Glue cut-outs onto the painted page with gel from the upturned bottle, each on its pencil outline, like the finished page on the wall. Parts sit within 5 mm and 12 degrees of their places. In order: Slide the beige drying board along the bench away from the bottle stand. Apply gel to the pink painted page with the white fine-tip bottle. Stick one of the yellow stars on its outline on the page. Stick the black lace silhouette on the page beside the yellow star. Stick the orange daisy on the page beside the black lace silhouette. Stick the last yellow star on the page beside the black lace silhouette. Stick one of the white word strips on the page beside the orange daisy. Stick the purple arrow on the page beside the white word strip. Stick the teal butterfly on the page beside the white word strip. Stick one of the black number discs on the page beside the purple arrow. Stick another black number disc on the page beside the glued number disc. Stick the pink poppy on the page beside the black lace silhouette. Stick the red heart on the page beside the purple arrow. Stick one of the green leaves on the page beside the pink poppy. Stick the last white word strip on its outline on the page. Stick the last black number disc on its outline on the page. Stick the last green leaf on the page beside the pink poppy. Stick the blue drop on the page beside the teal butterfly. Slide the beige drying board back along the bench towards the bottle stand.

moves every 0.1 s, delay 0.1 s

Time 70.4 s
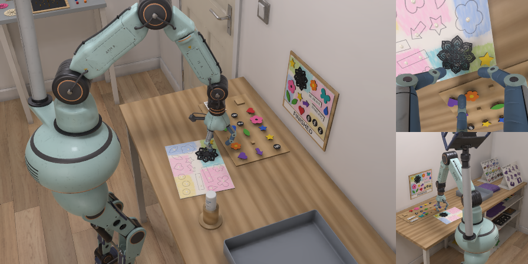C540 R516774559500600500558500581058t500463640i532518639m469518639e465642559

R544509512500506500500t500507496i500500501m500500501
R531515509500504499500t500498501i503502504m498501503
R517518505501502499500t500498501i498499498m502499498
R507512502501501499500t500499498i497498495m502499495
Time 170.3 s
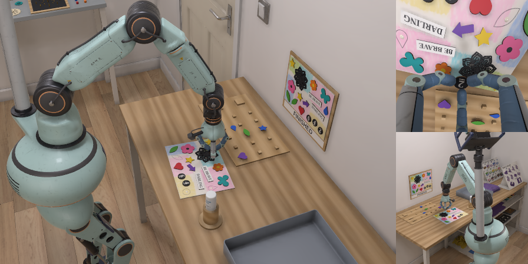C540 R504777542501600501501499600021t500480632i516508632m484508633e454643543

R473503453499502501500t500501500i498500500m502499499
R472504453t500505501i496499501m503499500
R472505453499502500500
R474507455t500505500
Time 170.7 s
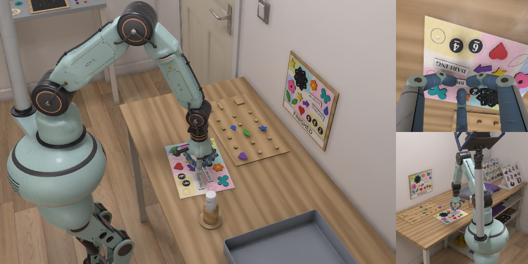C540 R492778522501600500504500600016t500484633i513508633m486507632e451640531

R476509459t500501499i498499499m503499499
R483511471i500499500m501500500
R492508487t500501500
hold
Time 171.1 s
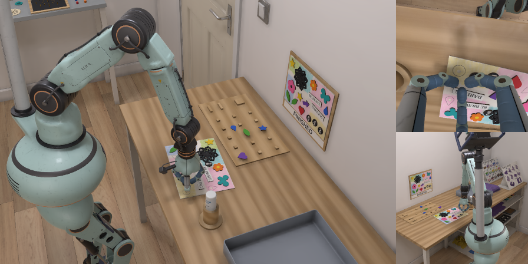C540 R484782509501600500505500600013t500485632i512507633m488507632e451641523

hold
R500494500t500496500i503502500m496502500
R501488501t500489500i509506500m491505500
R505482508500499500500m491505500
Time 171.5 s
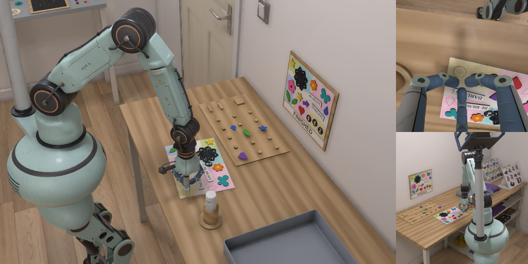C540 R484781509500600500504500600015t500484632i514507633m487508632e451640524

R510480518500498500500
R517484529500496500500
R522492538500494500500
R525499542501494500500
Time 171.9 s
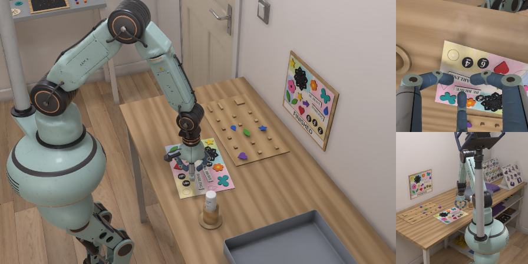C540 R491773521501600499499501600033t500475632i521512633m479512632e448636532

R525503543501494501500
R523508539500495501500
R520512534500496500500
R514516524
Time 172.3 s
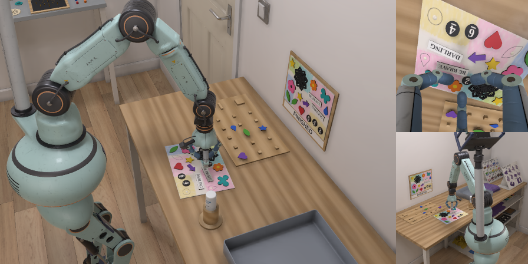C540 R501776537499600499491501600034t500475632i521512633m479512632e453642541

R507516513501499499500
R503511505
hold
hold
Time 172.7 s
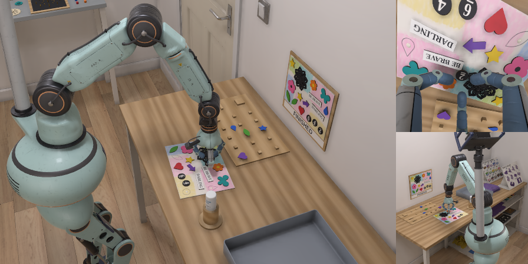C540 R504781541500600500490500600034t500475632i521512633m479512632e456646543

hold
R499507499
R499513499
R500514499
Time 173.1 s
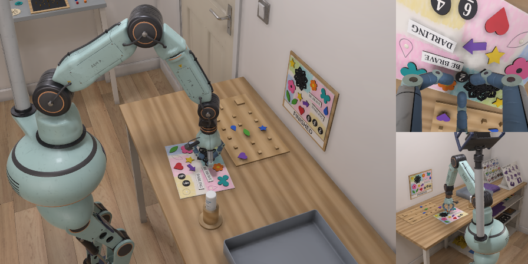C540 R503784541500600500490500600034t500475632i521512633m479512632e457648543

R500511500
R500508500
R500505500
R500503500
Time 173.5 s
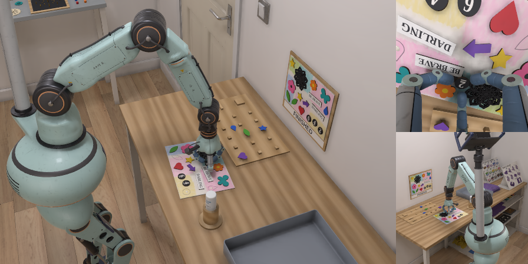C540 R503788541500600500490500600034t500475632i521512633m479512632e459650543

hold
Rt500506500i495497500m505497500
Ri491495500m509495500
Ri495497500m506497500
Rt500503501i495497500m504498500
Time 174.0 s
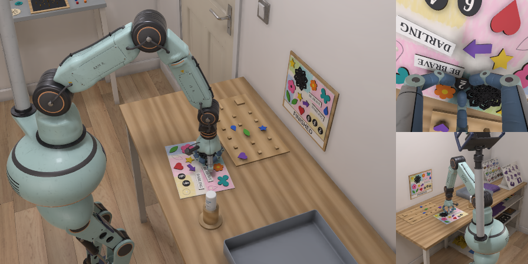C540 R503788541500600500490500600023t500480632i517510633m483509633e459650543

Rt500500499i498499498m502499498
Rt500501498i495497496m505497496
Ri496497497
Rt500501499i498499499m503498497
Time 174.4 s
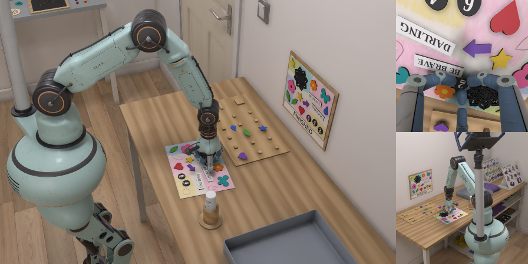C540 R503788541500600500490500600022t500480632i515509632m484509633e459650543

Rm503498498
hold
hold
R500490500t500501500i499499499
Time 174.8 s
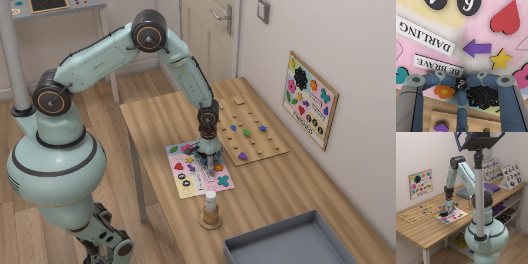C540 R503788541500600500490500600022t500479632i515509632m484509633e459650543

R499480498
R495476491
R488477482i499500500m502498499
R482484470500498500500
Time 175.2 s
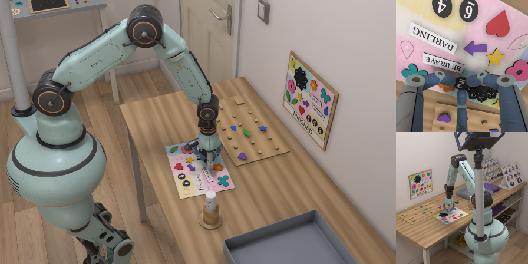C540 R502781539500600500490500600022t500479632i516508632m484509632e456645542

R477492460m501498499
R475499456500498501500m501499499
R474503456499498501500
R476507460499498500500
